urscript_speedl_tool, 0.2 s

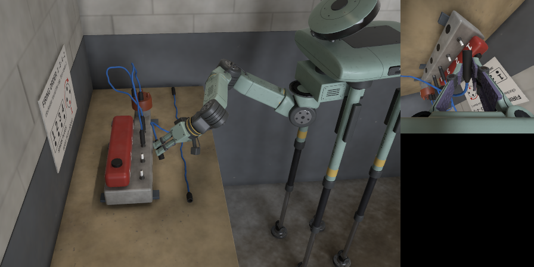R -118 845 1046, -70 69 17, -60 -44 -67, 19. Base. Camera 1091, 1 60 80, 100 -2 0

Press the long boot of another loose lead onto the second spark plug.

speedl(in_tool([-0.128, 0.055, 0.038, -0.32, -0.46, -0.40]), a=5)
rq_move(255)
set_base([0.000, 0.000, 0.00])
